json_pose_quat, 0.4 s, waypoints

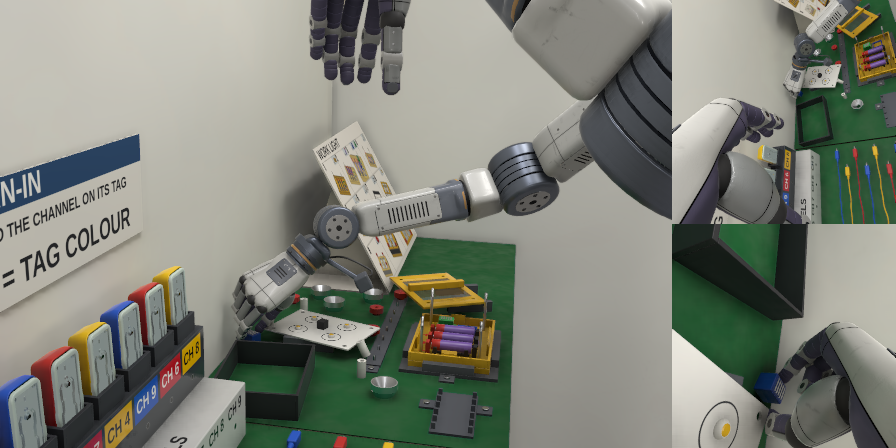R 710 -178 22, 49 -22 -84, 41 91 0, 16, tips 15 25 124, 15 69 126, 6 43 74, -10 40 66, -21 39 59. L 441 270 479, 0 0 -100, -42 91 0, 96, tips 15 12 123, 21 -106 124, 4 -106 125, -13 -107 122, -28 -104 102. Base. Camera 307 1038 538, 20 -95 -25, -98 -22 2
{"right": {"position": [0.710, -0.178, 0.022], "rotation": [0.273, 0.202, 0.939, -0.058], "gripper": 0.016, "thumb": [0.015, 0.025, 0.124], "index": [0.015, 0.069, 0.126], "middle": [0.006, 0.043, 0.074], "ring": [-0.010, 0.040, 0.066], "little": [-0.021, 0.039, 0.059]}, "left": {"position": [0.441, 0.270, 0.479], "rotation": [0.001, -0.217, 0.976, 0.001], "gripper": 0.096, "thumb": [0.015, 0.012, 0.123], "index": [0.021, -0.106, 0.124], "middle": [0.004, -0.106, 0.125], "ring": [-0.013, -0.107, 0.122], "little": [-0.028, -0.104, 0.102]}, "base": [0.000, 0.000, 0.000]}

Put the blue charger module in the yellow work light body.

{"right": {"position": [0.710, -0.178, 0.021], "rotation": [0.274, 0.202, 0.939, -0.058], "gripper": 0.009, "thumb": [0.015, 0.030, 0.124], "index": [0.015, 0.063, 0.126]}, "left": {"position": [0.440, 0.270, 0.479]}}
